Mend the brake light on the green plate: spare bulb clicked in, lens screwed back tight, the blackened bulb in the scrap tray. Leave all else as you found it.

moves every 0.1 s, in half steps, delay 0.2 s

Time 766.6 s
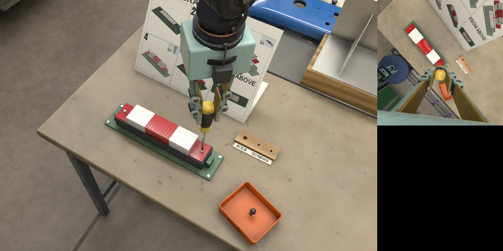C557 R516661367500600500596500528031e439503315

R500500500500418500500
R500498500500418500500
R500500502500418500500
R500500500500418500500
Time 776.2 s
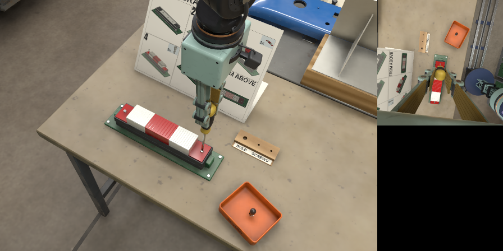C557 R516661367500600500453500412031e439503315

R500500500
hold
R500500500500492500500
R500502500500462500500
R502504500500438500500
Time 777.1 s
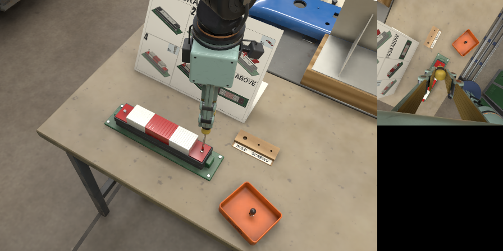C557 R517662367500600500485500401031e440504316

R500504500500580500500
R498504500500584500500
R498504500500584498500
R500504500500584500500
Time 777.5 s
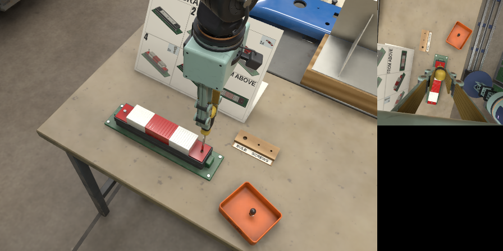C557 R517663367500600500448500414031e440504316

R502504500500584500500
R502504500502584500500
R500504500502584500500
R500504502500584500500
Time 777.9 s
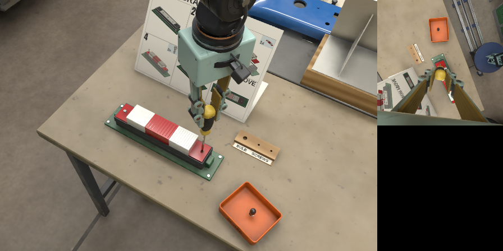C557 R516663367500600500408500460031e440504316

R500504502500586500500
R500504502500584498500
R500504500502584498500
R502504502502584500500
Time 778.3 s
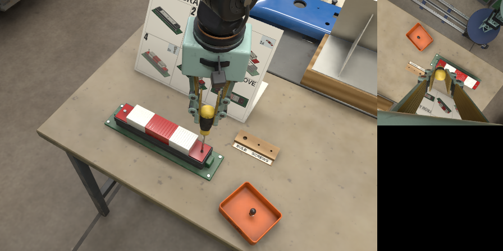C557 R516663367499600499402500522031e440504316

R502504500502584500500
R502504500502584498500
R500504500502584498500
R502504502500586498500
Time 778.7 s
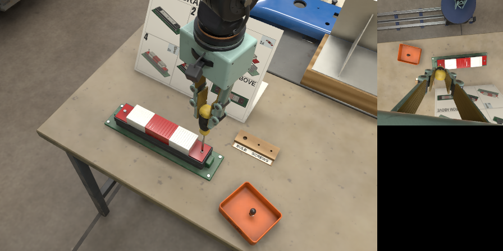C557 R516663367499600499433500575031e441504316

R502504502500584498500
R502504500500584498500
R500504500502584498500
R502504500502584498500
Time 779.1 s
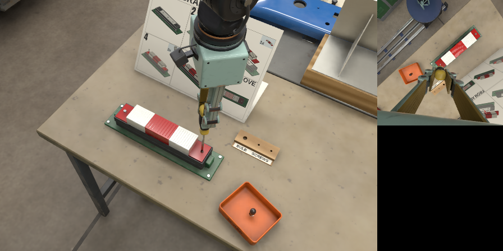C557 R516663367499600499490501599031e441504316

R502504500500584498500
R502504500500584498500
R500504500500584498500
R502504500500584498500
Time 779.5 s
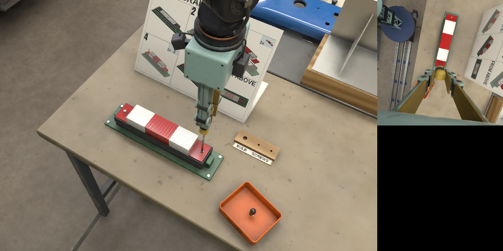C557 R517663367499600500550501587031e441504316

R502504500500584498500
R502504500500586498500
R500504498500586498500
R500504500500584498500
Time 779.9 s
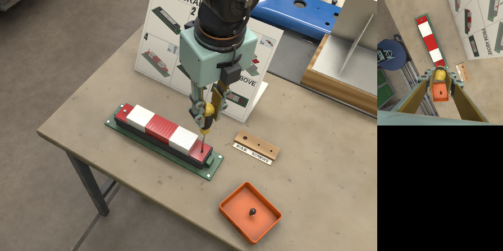C557 R517663367499600500591501542031e441504316

R500502500500574498500
R502494500500542498500
R502488500500504498500
R500488500500460498500
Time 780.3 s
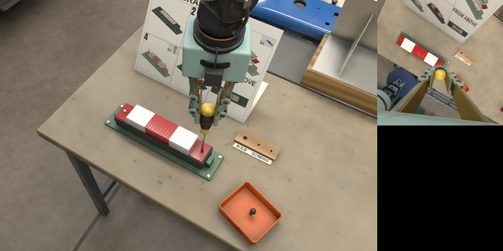C557 R516663367499600500598501483031e441504316

R498496500500430500500
R500500500500420500500
R502500500500418500500
R500498500500418500500
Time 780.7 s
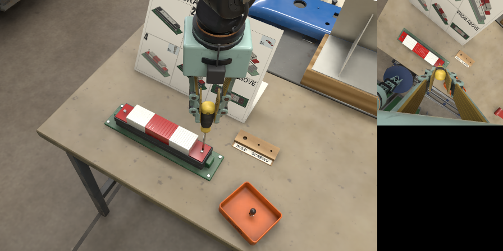C557 R517661367500600500600500505031e440503316

R500500500500418500500
R500500500500418500500
R500500500500418500500
R500500500500418500500
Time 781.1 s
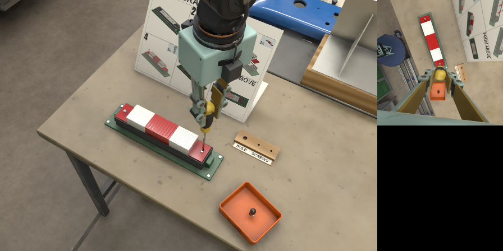C557 R517661367500600500579500561031e440503315

R500500500500418500500
R500500502500418500500
R498500502500418500500
R498500500500418500500
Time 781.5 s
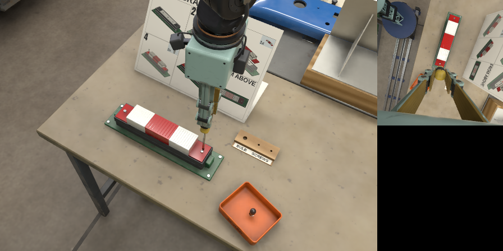C557 R517661367500600500529500596031e440503315

R500498500500418500500
R500498500500416500500
R500500500500418500500
R500500500500418500500
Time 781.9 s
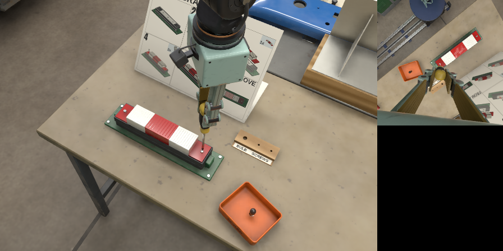C557 R517661367500600500468500595031e440503316

R500500500500418500500
R500500498500418500500
R500500498500418498500
R500500500500416500500
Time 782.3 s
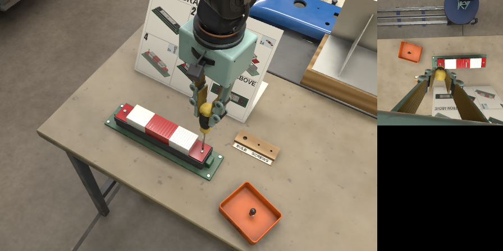C557 R517661367500600500419500559031e440503316

R498498500500416500500
R500500500500418500500
R500498500500418500500
R500500500500418500500
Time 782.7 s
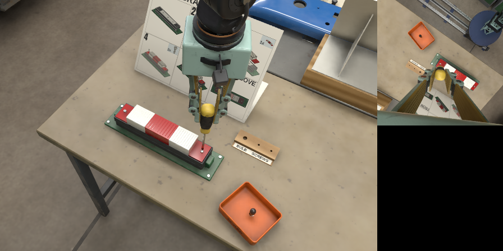C557 R516661367500600500400500501031e440503316

R500500500500418500500
R500500498500418500500
R500500500500418500500
R500500500500428500500
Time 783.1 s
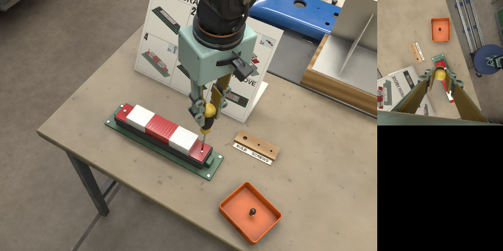C557 R516661367500600500418500443031e440503316

R500498500500458500500
hold
hold
R500500500500500500500
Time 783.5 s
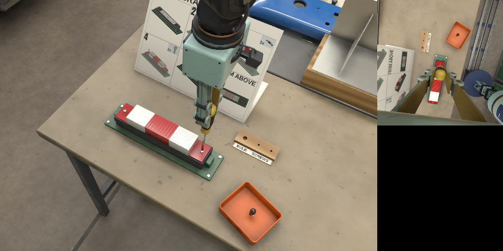C557 R516661367500600500454500411031e440503316

hold
hold
R500502500500466500500
R500504500500436500500
R500508500500448500500
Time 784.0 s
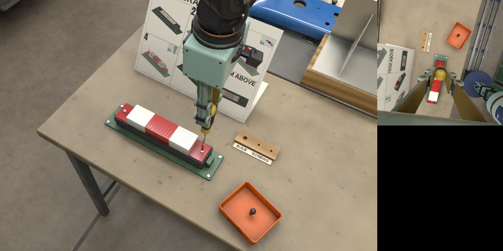C557 R516661367500600500457500410031e440503316

R500512500500484500500
R500510500500530500500
R500506500500564498500
R500504500500582498500
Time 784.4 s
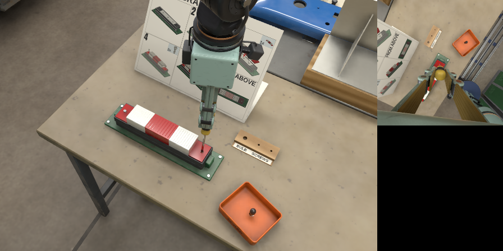C557 R516663367499600500482500402031e440504316

R500504500500586500500
R502504500500584500500
R500504500502584498500
R500504500500586498500
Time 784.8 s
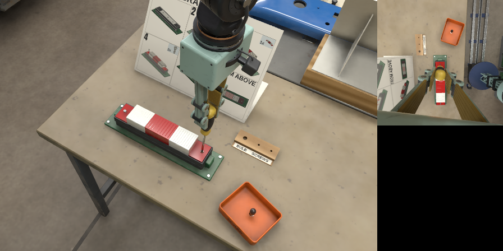C557 R516663367499600500431499428031e440504316

R502504502500586500500
R502504502500584500500
R500504500502584498500
R500504500502586498500
